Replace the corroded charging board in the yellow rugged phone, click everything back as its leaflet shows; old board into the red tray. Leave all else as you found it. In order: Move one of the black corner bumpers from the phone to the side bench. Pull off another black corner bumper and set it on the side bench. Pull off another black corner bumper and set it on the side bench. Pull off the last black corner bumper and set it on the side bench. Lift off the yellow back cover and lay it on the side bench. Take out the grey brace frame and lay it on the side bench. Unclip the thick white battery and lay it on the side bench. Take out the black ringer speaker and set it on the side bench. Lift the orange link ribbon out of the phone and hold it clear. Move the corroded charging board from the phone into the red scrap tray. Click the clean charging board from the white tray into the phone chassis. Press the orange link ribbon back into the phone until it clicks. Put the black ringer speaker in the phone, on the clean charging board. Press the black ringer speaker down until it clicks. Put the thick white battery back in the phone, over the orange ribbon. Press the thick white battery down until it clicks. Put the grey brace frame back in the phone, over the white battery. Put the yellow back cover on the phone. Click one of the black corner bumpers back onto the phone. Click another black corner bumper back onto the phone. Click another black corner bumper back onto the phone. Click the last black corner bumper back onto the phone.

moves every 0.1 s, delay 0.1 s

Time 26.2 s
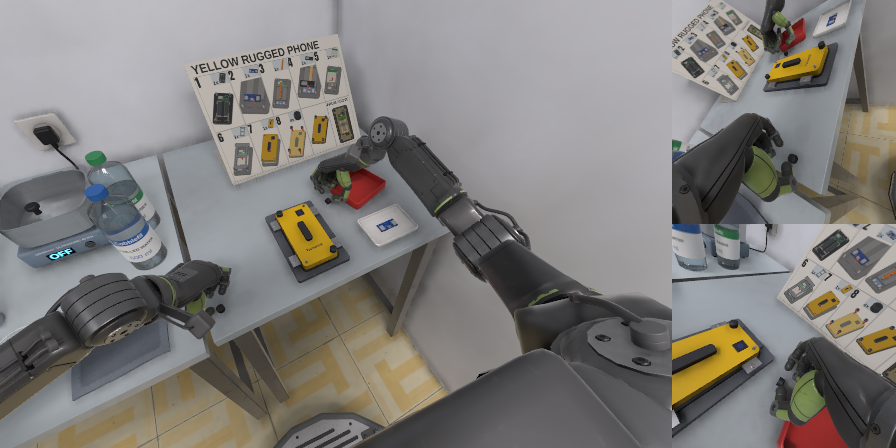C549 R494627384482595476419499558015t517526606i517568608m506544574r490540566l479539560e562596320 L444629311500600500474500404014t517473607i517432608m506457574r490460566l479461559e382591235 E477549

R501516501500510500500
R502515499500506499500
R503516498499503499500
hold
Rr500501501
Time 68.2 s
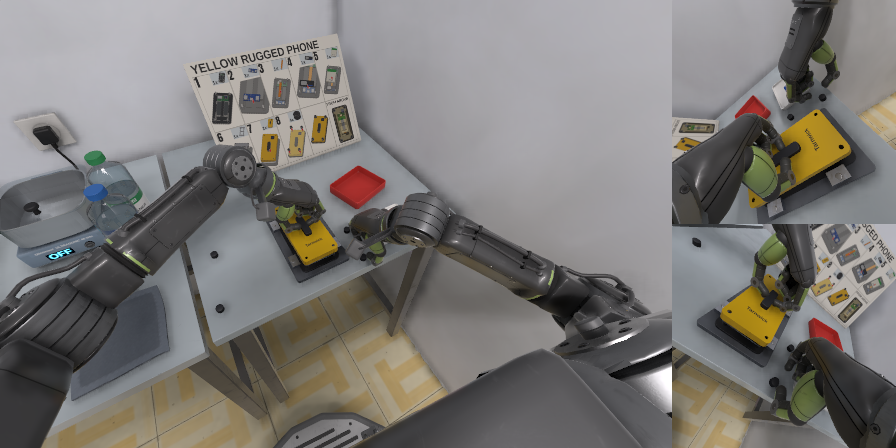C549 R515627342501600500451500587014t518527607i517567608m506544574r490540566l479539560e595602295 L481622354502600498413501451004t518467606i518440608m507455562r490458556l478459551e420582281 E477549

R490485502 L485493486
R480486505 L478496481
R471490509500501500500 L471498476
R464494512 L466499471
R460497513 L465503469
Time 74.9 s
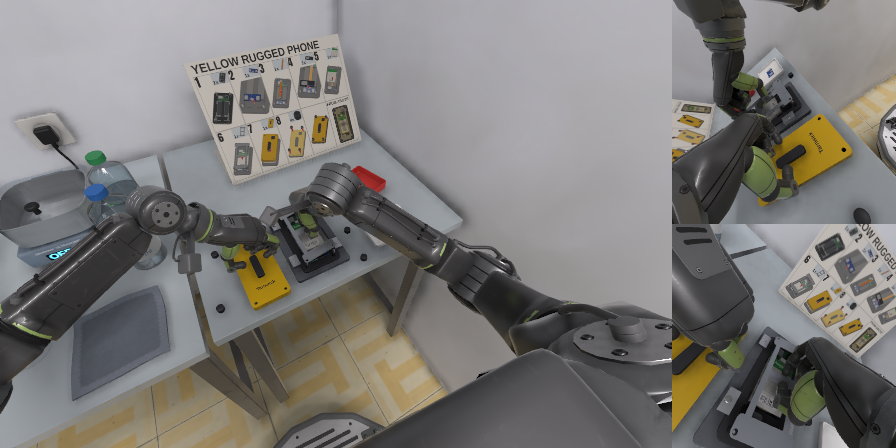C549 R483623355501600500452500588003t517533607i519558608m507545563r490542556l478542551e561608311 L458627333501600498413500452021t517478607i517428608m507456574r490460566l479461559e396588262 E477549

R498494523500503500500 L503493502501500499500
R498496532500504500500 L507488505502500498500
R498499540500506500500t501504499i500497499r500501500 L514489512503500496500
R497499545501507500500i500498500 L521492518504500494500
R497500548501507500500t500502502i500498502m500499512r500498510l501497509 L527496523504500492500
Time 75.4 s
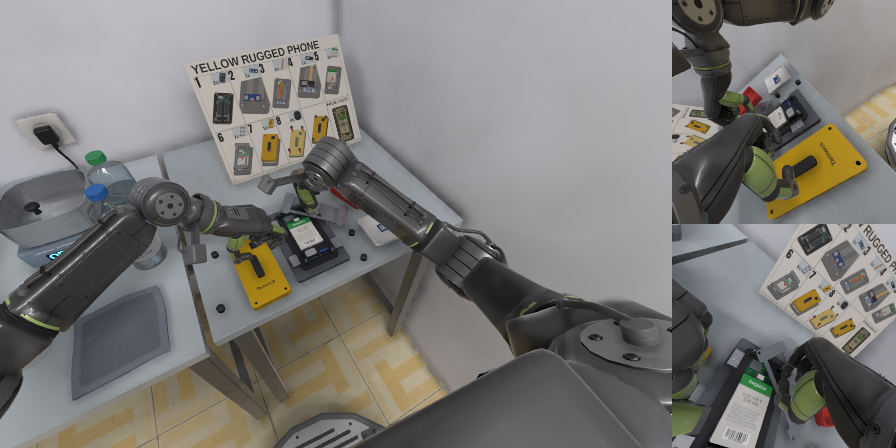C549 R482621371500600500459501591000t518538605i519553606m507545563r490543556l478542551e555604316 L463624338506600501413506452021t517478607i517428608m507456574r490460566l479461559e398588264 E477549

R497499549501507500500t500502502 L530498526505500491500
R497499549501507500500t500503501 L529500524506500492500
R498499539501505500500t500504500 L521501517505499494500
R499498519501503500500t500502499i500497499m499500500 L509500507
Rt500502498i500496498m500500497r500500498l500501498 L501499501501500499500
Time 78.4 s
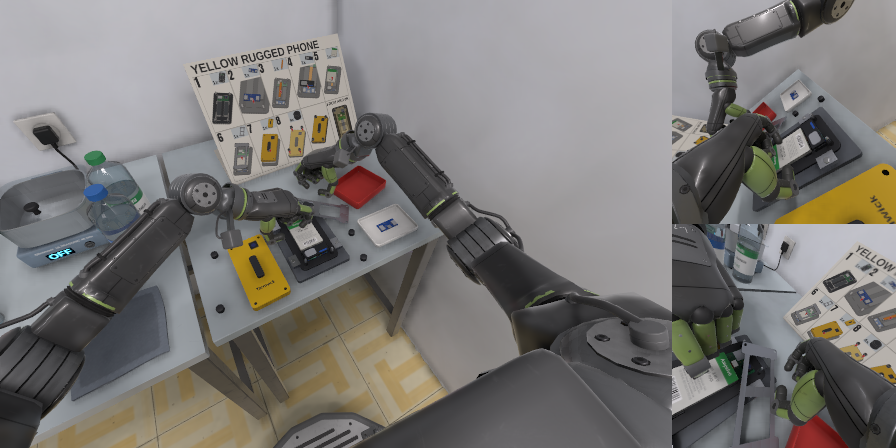C549 R486621382481598488411488545013t517527606i517567608m507544574r490540566l479539559e559598320 L476624350519598509415522452021t517478607i517428608m507456574r490460566l479461559e410591271 E477549

R504502490499484504500
R503505491499488503500
R502508492499493502500
R501506494500497501500
hold
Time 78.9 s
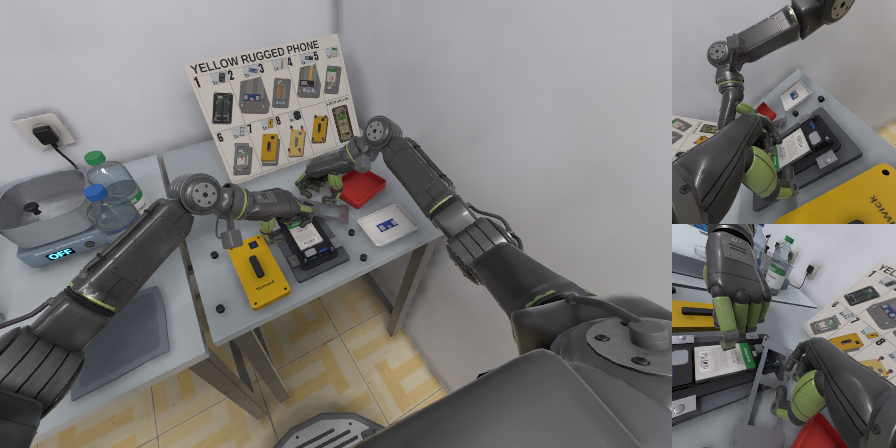C549 R487624377479596483404484525013t517527606i517567608m507544574r490540566l479539559e559598320 L476624350519598509415522452021t517478607i517428608m507456574r490460566l479461559e410591271 E477549

hold
hold
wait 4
R498504498500499500500
R497510497
R497511497500499499500
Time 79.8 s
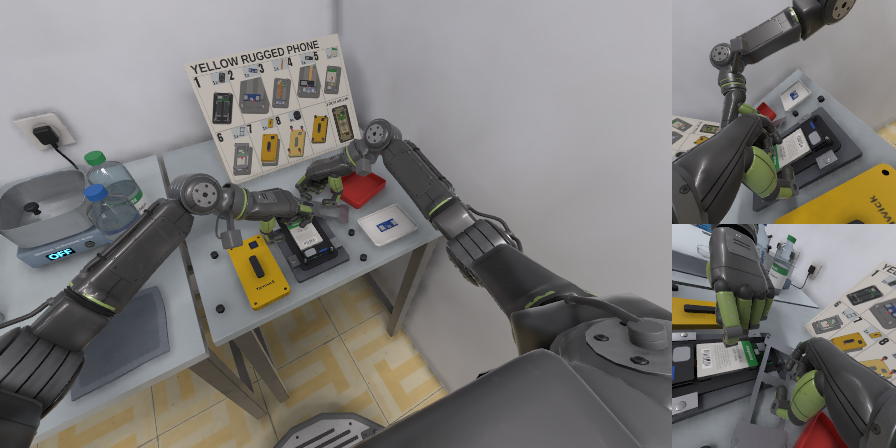C549 R487626377479596483404483524013t517527606i517567608m507544574r490540566l479539559e559598319 L476624350519598509415521452021t517478607i517428608m507456574r490460566l479461559e410591271 E477549

R499509498
hold
R500501498
hold
hold
Rt500505500i500495500
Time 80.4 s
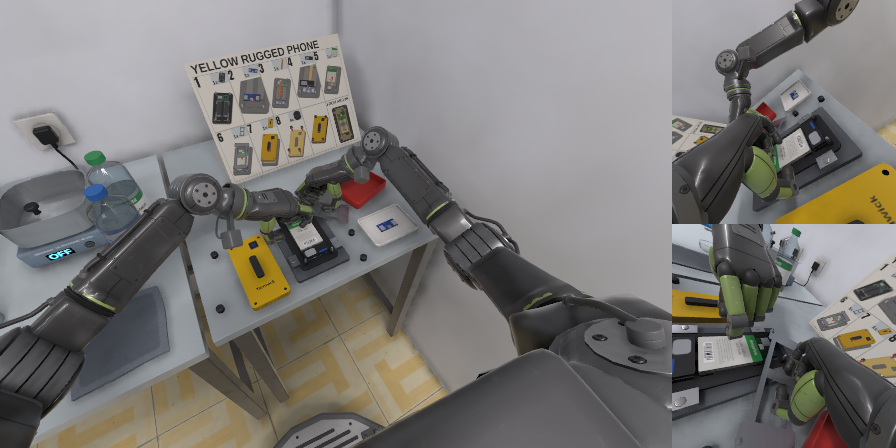C549 R487629377480596483404484523013t517527606i517567608m507544574r490540566l479539559e558599319 L476624350519598509415521452021t517478607i517428608m507456574r490460566l479461559e410591271 E477549

hold
Ri500497500
Ri500501499
Rt500501500i500501499
Rt500501500
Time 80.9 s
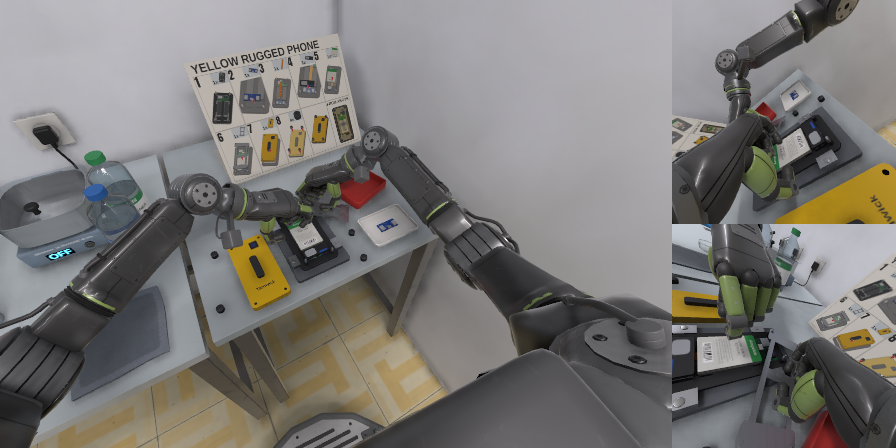C549 R487629377480596483404484523007t517532606i517565608m507544574r490540566l479539559e558599319 L476624350519598509415521452021t517478607i517428608m507456574r490460566l479461559e410591271 E477549

Rt500502500
Rt500503500
hold
hold
hold
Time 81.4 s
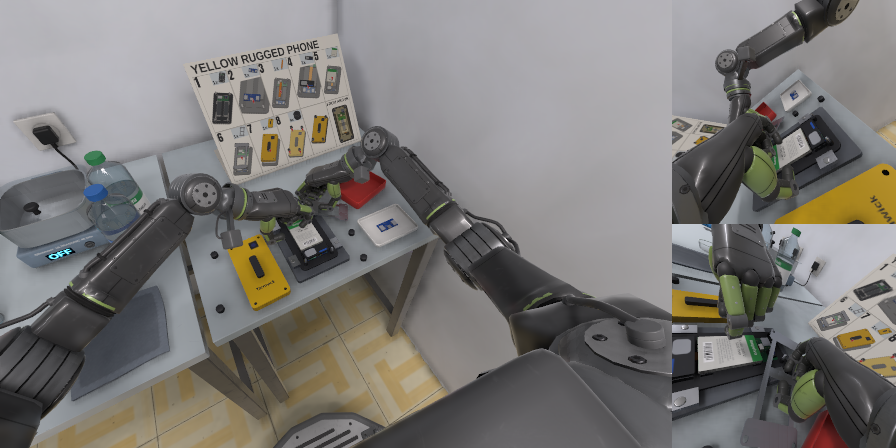C549 R487629377480596483404484523004t517535606i517566608m507544574r490540566l479539559e558599319 L476624350519598509415522452021t517478607i517428608m507456574r490460566l479461559e410591271 E477549

hold
Rt500497499i500498499
Rt501500498i501496498m500500497r500501498l500500498
Rt501502498i501494498r500500497l500500497
Rm500500497l501500497
Rt500503499i500497499m500500497r500500497l501501497
Ri500497499m500500497r500500497
Rm500500497l500500498
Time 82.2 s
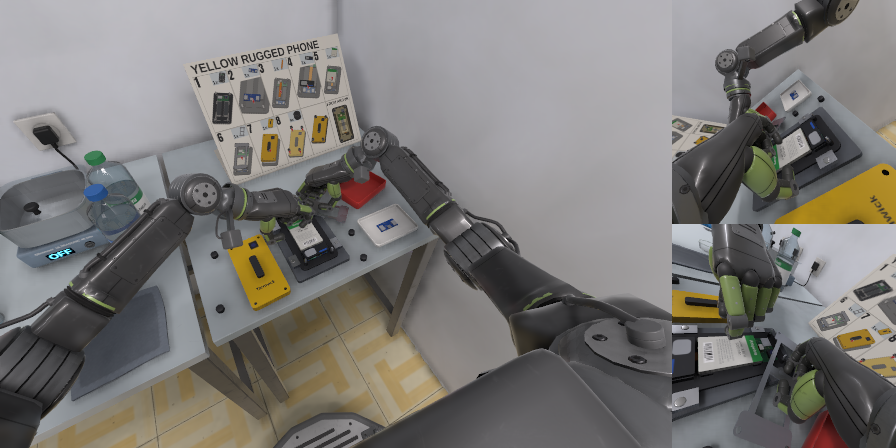C549 R487629377480596483404484523001t518536605i518561606m507544570r491540562l479540556e558599319 L476624350519598509415521452021t517478607i517428608m507456574r490460566l479461559e410591271 E477549

Rt500503499m500500497r499500497l500500498
Ri501496499m500500497l500500498
Rm500500497r500501497l500501498
Rm500500497l500501498
Rt500504499r500501498
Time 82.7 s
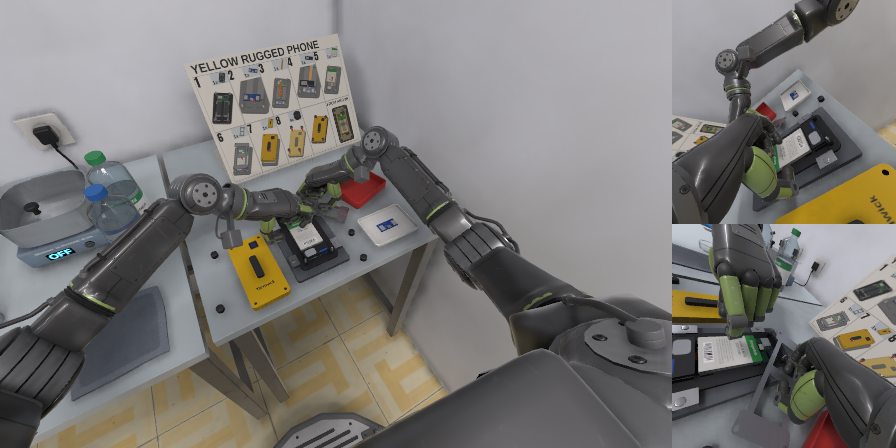C549 R487629377480596483404484523001t518536605i518561607m507544566r490540559l479540553e558599319 L476624350519598509415521452021t517478607i517428608m507456574r490460566l479461559e410591271 E477549

R499498499m500501498l500501499
Rr499501499
R499497499
R500496499
R500494499r500501499
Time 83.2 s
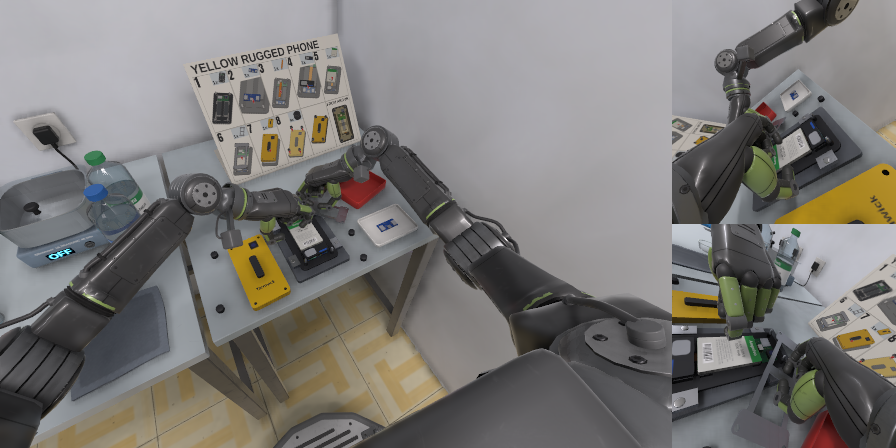C549 R487629377480596483404484523001t518537606i518561607m507545563r490541557l478542551e558599319 L476624350519598509415521452021t517478607i517428608m507456574r490460566l479461559e410591271 E477549

R500493499
R499493499
R499492499
R500490499
R500488499
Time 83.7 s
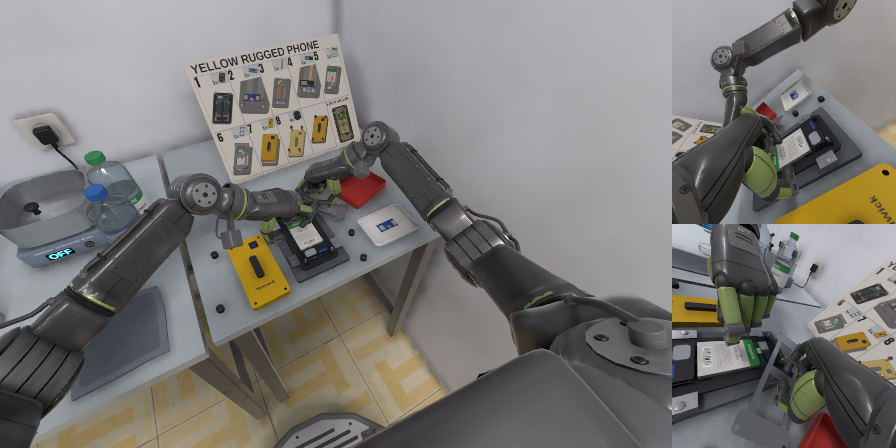C549 R487626377480596483404484523001t518537606i518561607m507545563r490542556l478542551e558598319 L476624350519598509415521452021t517478607i517428608m507456574r490460566l479461559e410591271 E477549

R500488499
R499489499
R499492499
hold
hold
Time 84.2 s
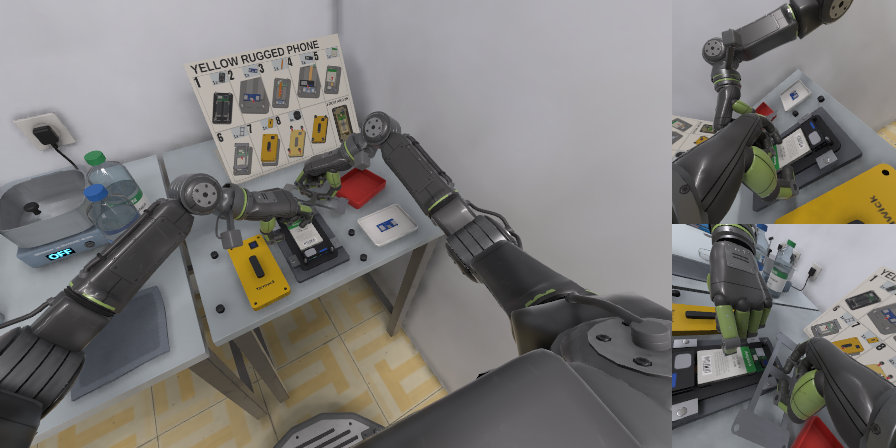C549 R487621377480596483404484523001t518537606i518561607m507545563r490542556l478542551e559597320 L476624350519598509415521452021t517478607i517428608m507456574r490460566l479461559e410591271 E477549

hold
R499499503501507499500
R499498509501514498500
R499498511500517497500
R498497511500517497500
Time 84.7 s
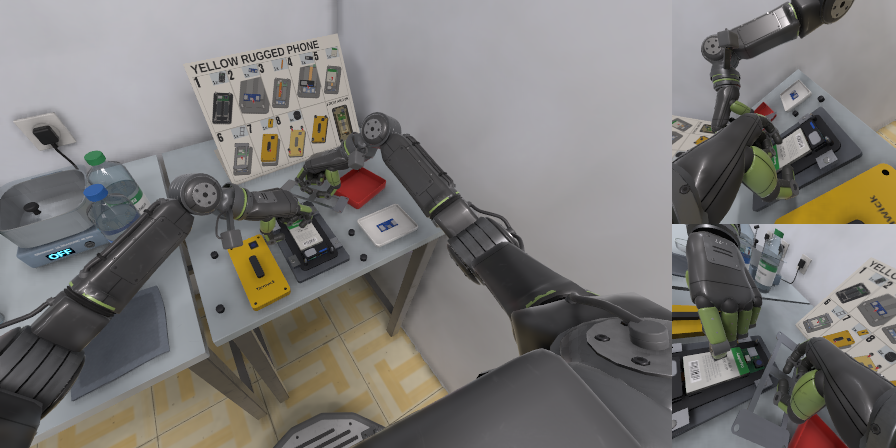C549 R486621380480597486408486536001t518537606i518561607m507545563r490542556l478542551e559597320 L476624350519598509415521452021t517478607i517428608m507456574r490460566l479461559e410591271 E477549

R497497511501518497500
R497497511501518497500
R498498511500518496500
R498498511500518496500
R498497511501517497500
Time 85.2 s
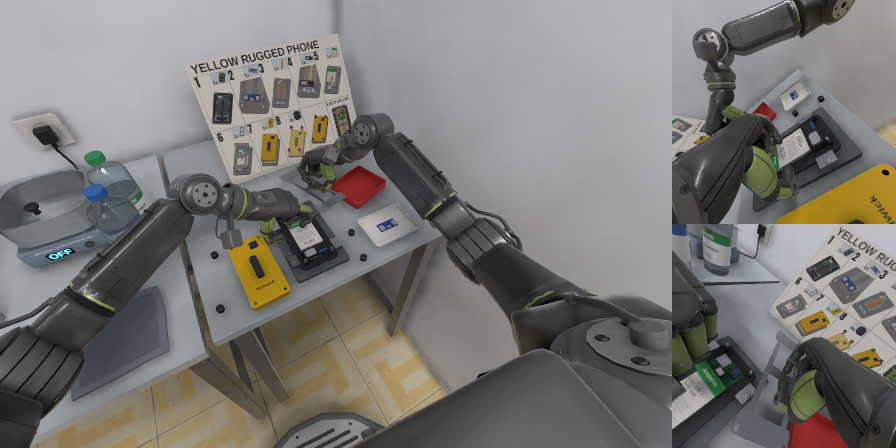C549 R485621387482598492424492564001t518537606i518561607m507545563r490542556l478542551e559598320 L476624350519598509415521452021t517478607i517428608m507456574r490460566l479461559e410591271 E477549

R497497511501517497500
R497498511501518496500
R497498511501518496500
R498498511500517496500
R498498511500517497500
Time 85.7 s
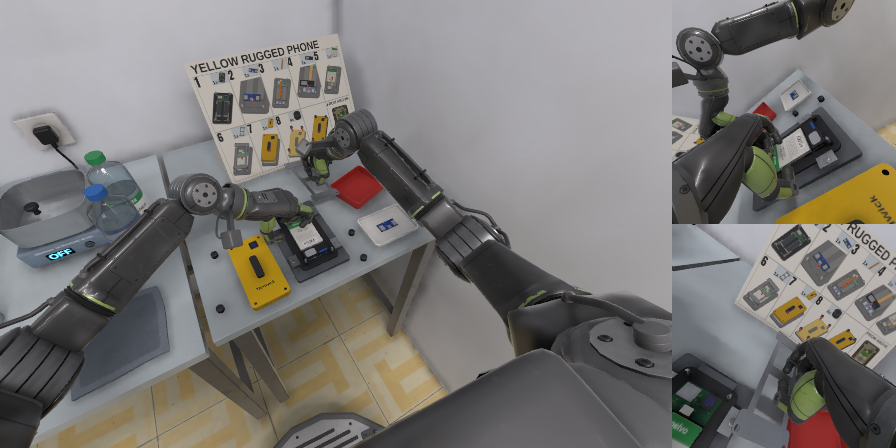C549 R485620394487599498449495586001t518537606i518561607m507545563r490542556l478542551e554597321 L476624350519598509415521452021t517478607i517428608m507456574r490460566l479461559e410591271 E477549

R497498511501518497500
R497498511501518496500
R497497511501518496500
R498498511500517496500
R498499511500517496500
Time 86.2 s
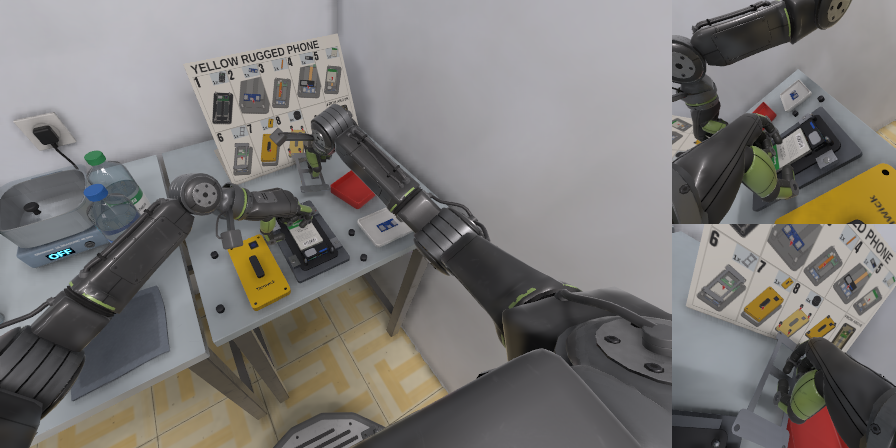C549 R484620401492600501479497598001t518537606i518561607m507545563r490542556l478542551e545595323 L476624350519598509415521452021t517478607i517428608m507456574r490460566l479461559e410591271 E477549

R498502510500517496500
R498508507501516497500
R498513504501513497500
R499519501501507498500
R500521499
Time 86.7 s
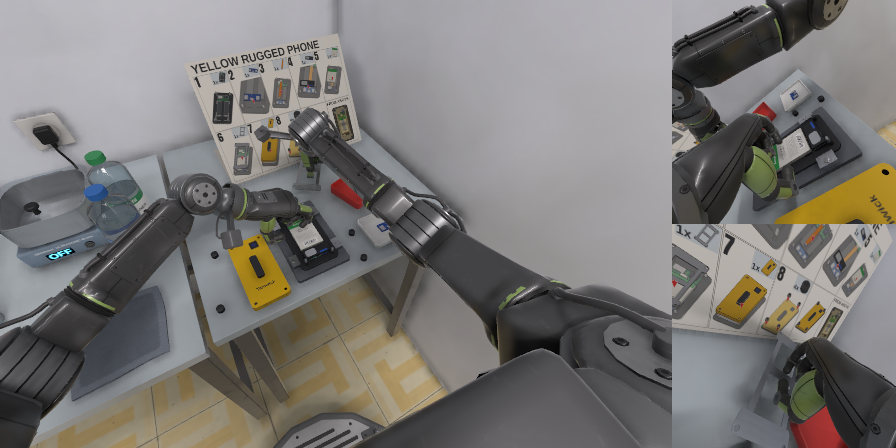C549 R483624406498600502507498600001t518537606i518561607m507545563r490542556l478542551e535591324 L476624350519598509415522452021t517478607i517428608m507456574r490460566l479461559e410591271 E477549

R501520498500500500500
R500513498
R500506499
hold
hold
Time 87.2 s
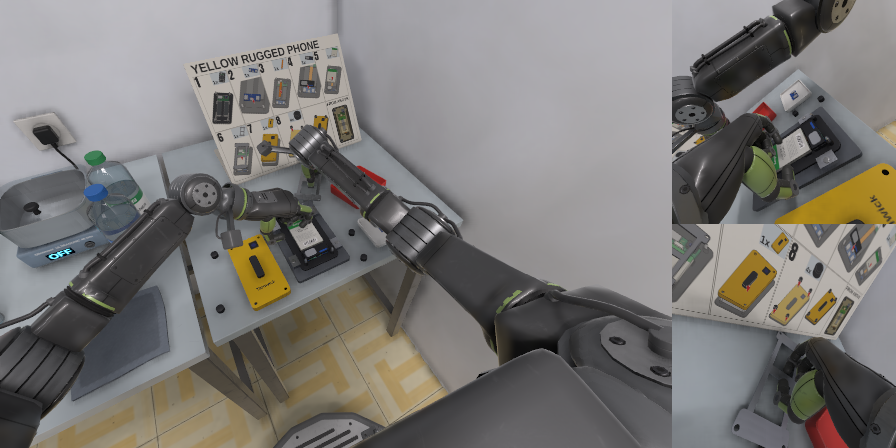C549 R483632406498600503508498600001t518537606i518561607m507545563r490542556l478542551e534594322 L476624350519598509415522452021t517478607i517428608m507456574r490460566l479461559e410591271 E477549

hold
Rt500502499i500498499 L502501503500500499500
Rt500501500i500499500 L504503507501500498500
Rt500498500i500502500 L506504508501500498500
Rt500495502i500505500 L505504507501500499500
Rt500494501i500506500 L503501504501500499500
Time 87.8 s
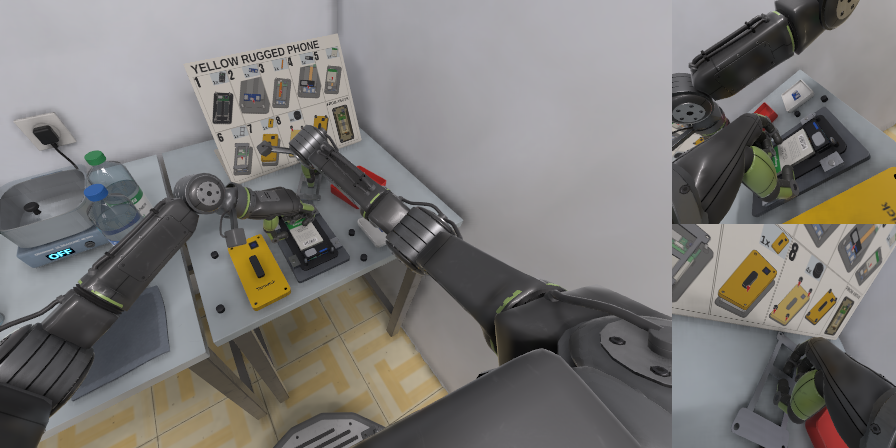C549 R483632406498600503507497600001t518537606i518561607m507545563r490542556l478542551e534594322 L478625352521597510415524452021t517478607i517428608m507456574r490460566l479461559e413592272 E477549

Rt500495501i500503500m500500501r500500501
Rt499495500i499501500m500499505r500498503l500498504
R500497498m500500506r500498506l500499503
R500495499t499497499m500500506r500499504l500498506
R500493499m500500506r500500503e501495503
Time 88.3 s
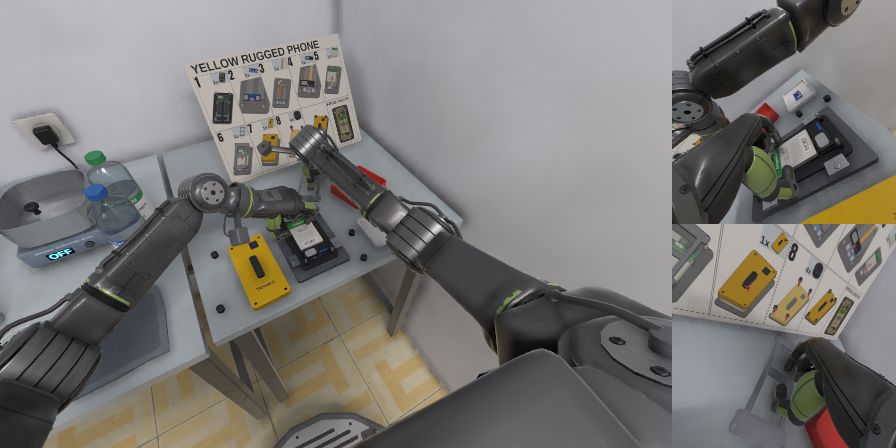C549 R483632406498600503507497600011t518529607i518566607m507544567r490540559l478540554e534594322 L478626354522597511415525453021t517478607i517428608m507456574r490460566l479461559e414592273 E477549

R500491499r500500502l501499504
R500490499m499499503r500500502
R500491499m499500502r500500502l501500502
R500492499r500500502
R500494498m500500501r500500502
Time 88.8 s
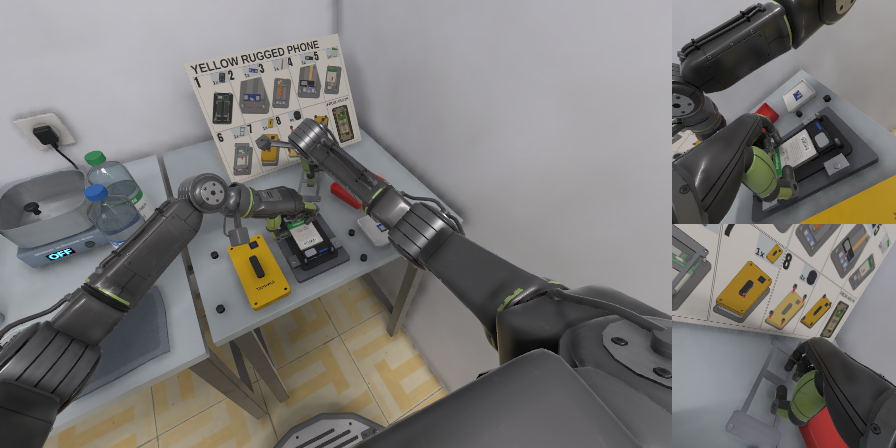C549 R483628406498600503507497600012t517528606i517566607m506543573r490540564l479539559e535592323 L478626354522597511415525453021t517478607i517428608m507456574r490460566l479461559e414592273 E477549

Rr500500502 L500499499
hold
hold
L500503499
R499499499 L500507500
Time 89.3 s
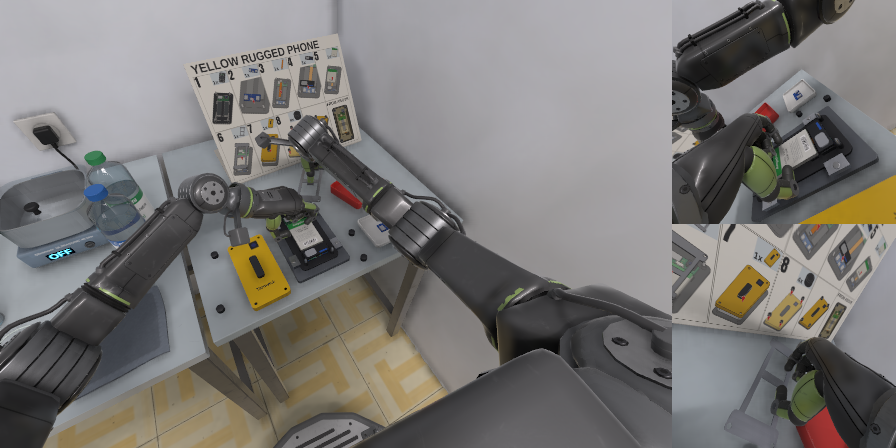C549 R483627405498600503507497600012t517528606i517567607m506543574r490540566l479539560e535592323 L478626354522597511415525453021t517478607i517428608m507456574r490460566l479461559e414592273 E477549

L500509500
L500508499
L501506499
L502503500
L503501501
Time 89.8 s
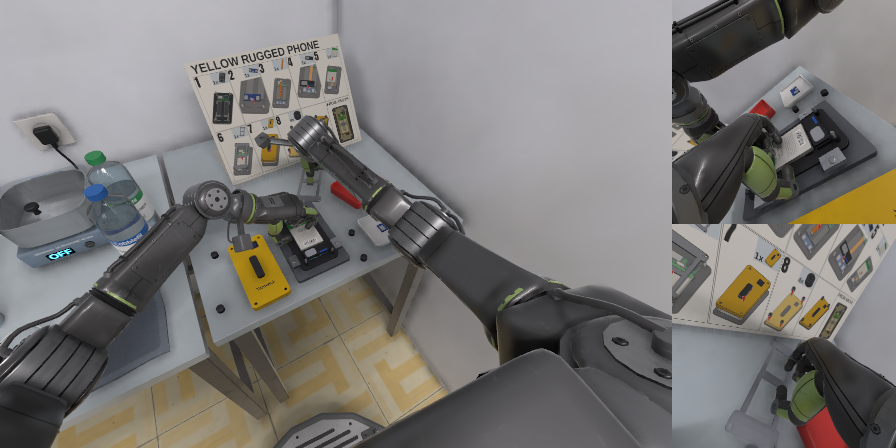C549 R483627406498600503507497600012t517528606i517567607m506543574r490540566l479539560e534592323 L479630354522597511415525453021t517478606i517428608m507456574r490460566l479461559e415594272 E477549

L505501501
L505501501
L505501501
hold
Lt499499500
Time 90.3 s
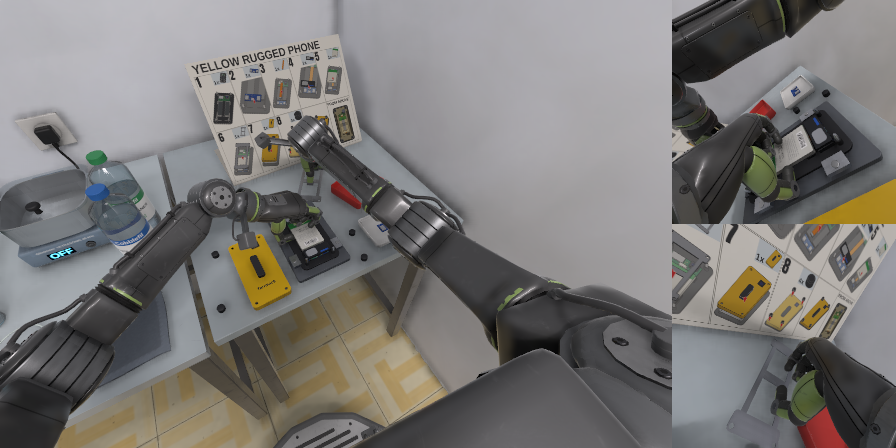C549 R483627406498600503507497600012t517528606i517567607m506543574r490540566l479539560e535592324 L480630355522597511415524453022t517479606i517428608m507456574r490460566l479461559e417593274 E477549

L504501500
L503500500
L503499500t499498500
hold
L503498500t499497500
L503497500
L503497500t499496499
L503496500
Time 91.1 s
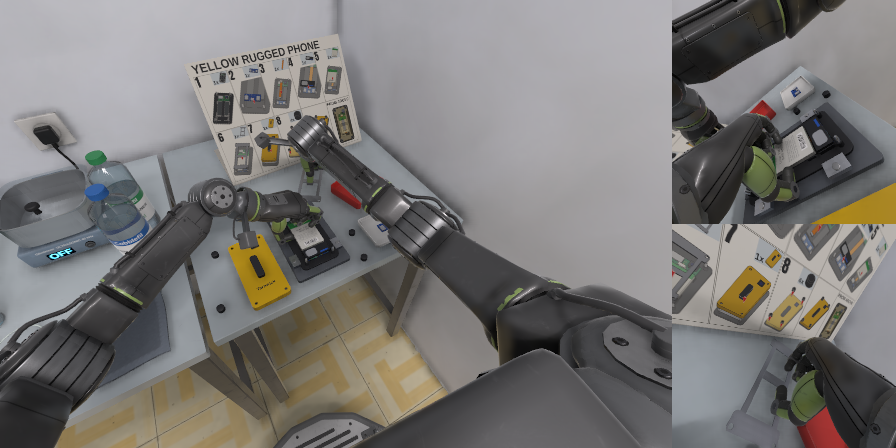C549 R483627406498600503507497600012t517528606i517567607m506543574r490540566l479539560e535592323 L480630355522597510415524452024t517480607i517428608m507456574r490460566l479461559e417593274 E477549

hold
L503495500t499495498
Lt499494498
L502495500t500494498
L502495500
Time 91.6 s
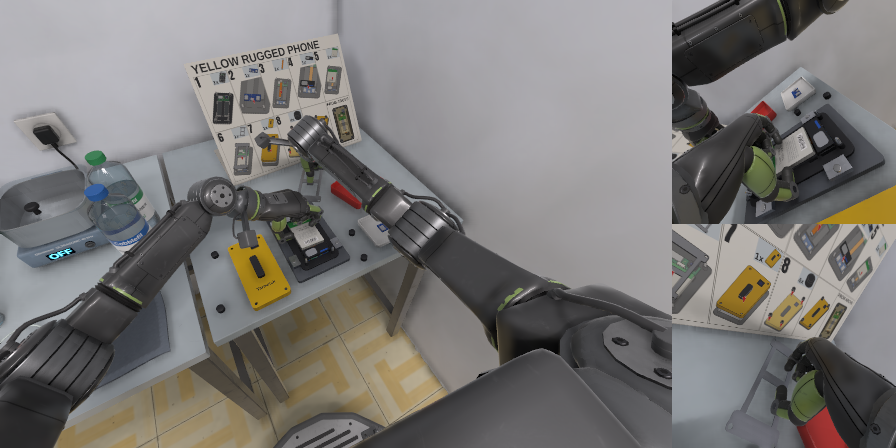C549 R483627406498600503507497600012t517528606i517567607m506543574r490540566l479539560e535592323 L481629355522597511416525452023t516480607i517428608m507456574r490460566l479461559e417593274 E477549

L502495500
hold
L502497500t501495499
hold
hold
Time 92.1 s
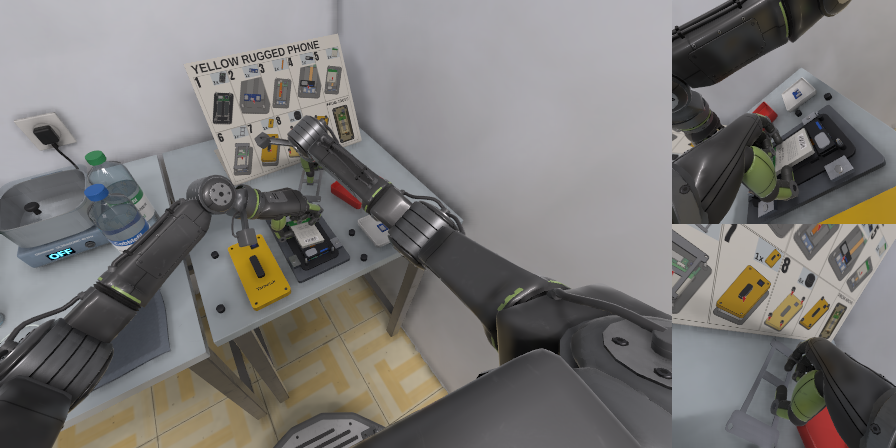C549 R483627406498600503507497600012t517528606i517567607m506543574r490540566l479539560e535592323 L481628355522597511415525453021t516478606i517428608m507456574r490460566l479461559e417592274 E477549

hold
L500500498t501495500
L498502497
L496503496
L496502497t500498500
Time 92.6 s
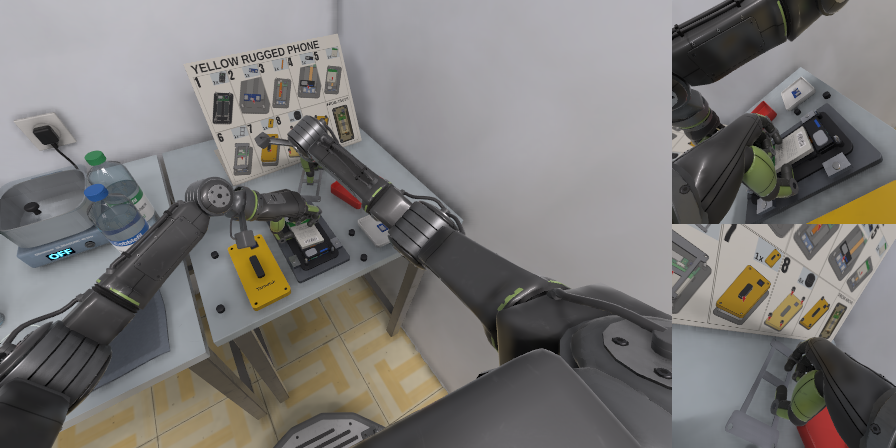C549 R483627406498600503507497600012t517528606i517567607m506543574r490540566l479539560e534592323 L480629355522597511415525453019t517476606i517428608m507456574r490460566l479461559e416593273 E477549

L497501497t500499501
L498500498t500501501
L498499498t500502501
Lt500503500
Lt500503500
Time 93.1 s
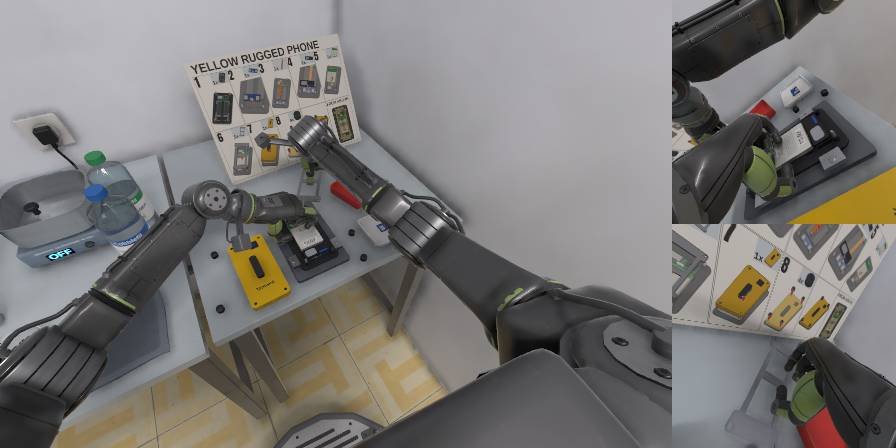C549 R483627406498600503507497600012t517528606i517567607m506543574r490540566l479539560e534592323 L478630354522597511415525453018t517475607i517428608m507456574r490460566l479461559e415594272 E477549

hold
L502498499t499506500i499495500
L509496498t498511506i498490507
L515493496
L512493497t499506504i499494505
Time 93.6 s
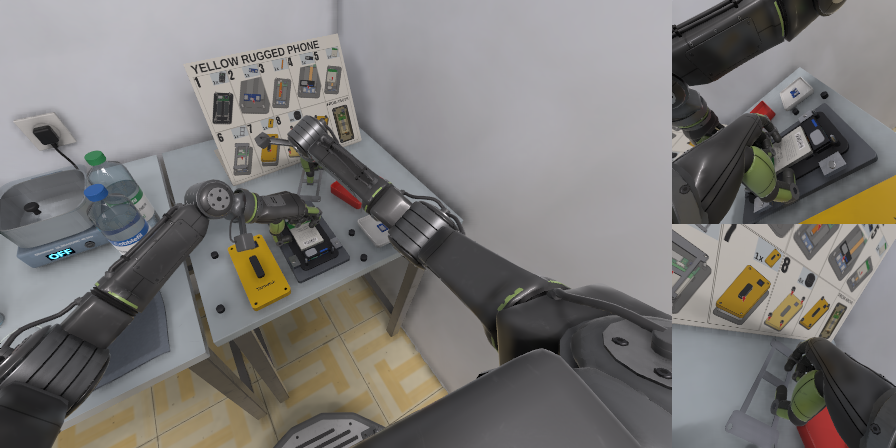C549 R483627406498600503507497600012t517528606i517567607m506543574r490540566l479539560e535592323 L481629354522597511416525453031t516484610i516420612m507456574r490460566l479461559e416594272 E477549

L505495498500500501500t500504502
L501497499498500504500t498502501
L501497500496500508500t500501501
L501499500495500509500
L501502500495500509500
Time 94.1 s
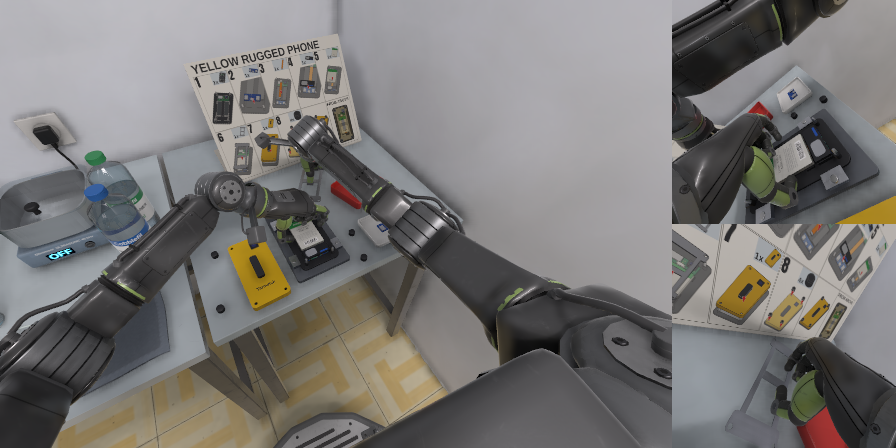C549 R483627406498600503507497600012t517528606i517567607m506543574r490540566l479539560e534592323 L483628353515599507414516452038t514490613i515417614m507456574r490460566l479461559e418591275 E477549

L500504499495500510500
L500503499495501509500
L499502499497500506500
L500501499499500502500
hold
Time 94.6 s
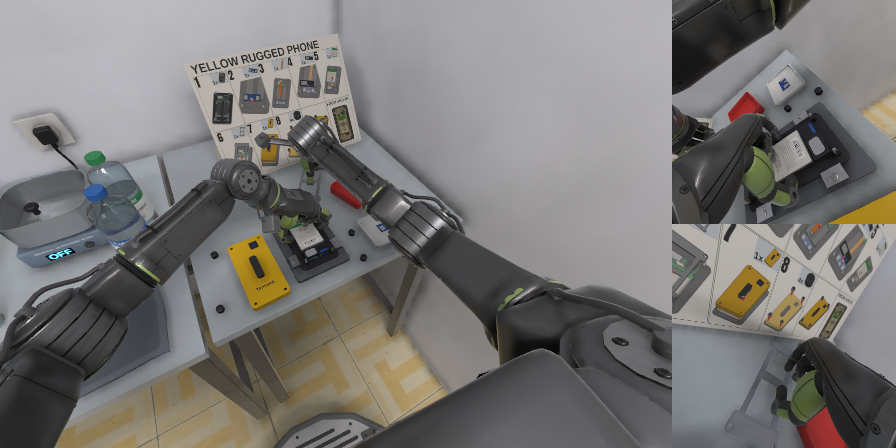C549 R483627405498600503507497600012t517528606i517567607m506543574r490540566l479539560e534592323 L482630353501600499413500452038t515490613i515417614m507456574r490460566l479461559e422585280 E477549

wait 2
L500500498t500499500
Lt501494493i501505493
hold
Lt501497496i501504495
Lt499499502i500502501
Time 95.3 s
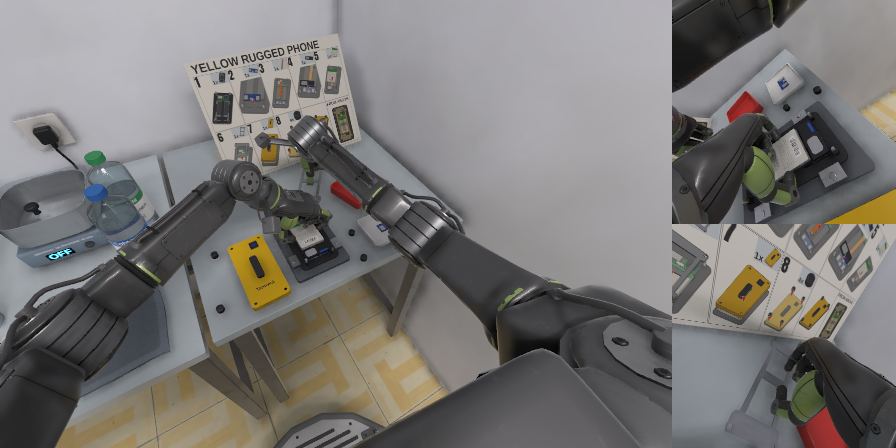C549 R483627406498600503507498600012t517528606i517567607m506543574r490540566l479539560e534592323 L482630353501600499412500452032t516485608i516420608m507456574r490460566l479461559e422586280 E477549

Lt499495503i500508502m500500498r500500498l500500498
Lt500488500i501513499m500500497r500500497l501500497
Lt501485498i502514497m500500497
Lm500500497r500500497l501499497
Lm500500497r500500497
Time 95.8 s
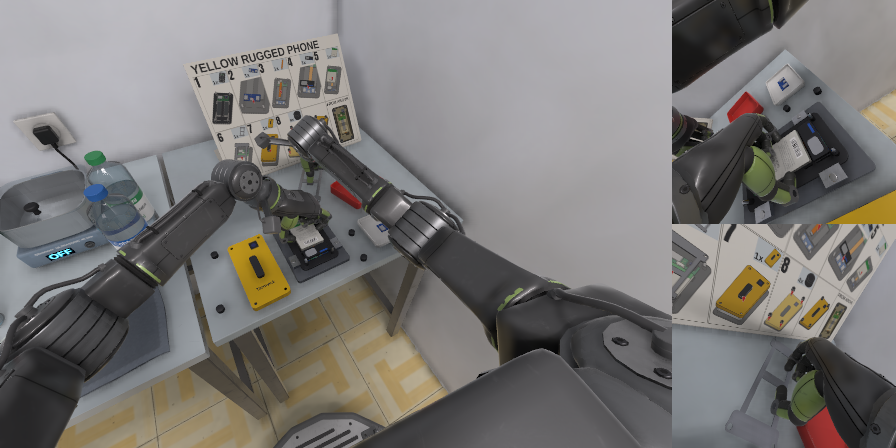C549 R483627406498600503507497600012t517528606i517567607m506543574r490540566l479539560e534592323 L483630353501600499412500452031t515485611i516422610m507456571r490460563l479461557e422586280 E477549

Lt501486497m500500497l500500498
Lm500500497r500500497l500500498
hold
L499498499m500500497r500499497l500499498
hold
